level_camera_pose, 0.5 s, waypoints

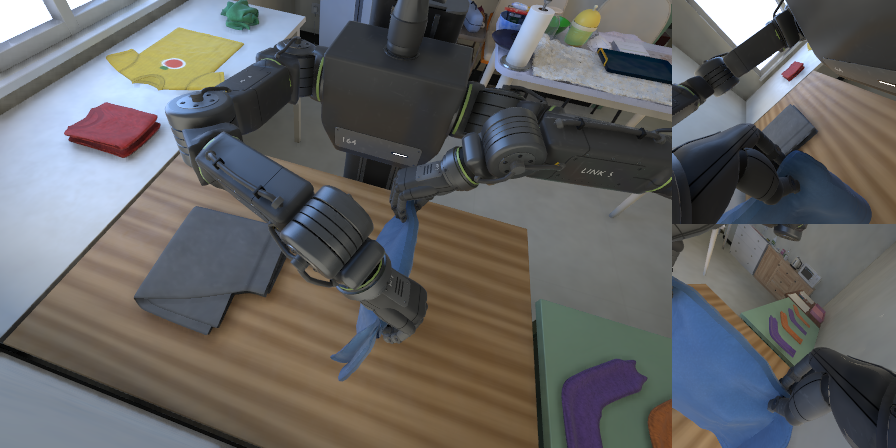R 108 435 174, 0 100 0, 97 0 -24, 2, tips 15 29 104, 18 45 106, 2 42 107, -11 39 103, -24 40 92. L 156 435 372, 0 100 0, 97 0 -24, 3, tips 12 -25 105, 18 -42 105, 3 -41 106, -11 -40 103, -23 -40 92. Base. Camera 712, 6 80 60, 100 -7 0
R527609294500600500597500476002t500500500i500500500m500500500r500500500l500500500 L539609343500600500597500476003t500500500i500500500m500500500r500500500l500500500 B500500500

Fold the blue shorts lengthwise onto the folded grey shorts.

R527609294500600500597500476000t503538478i497477488m503486492r500500499 L539609343500600500597500476000t506459479i496523487m502513492r501501499
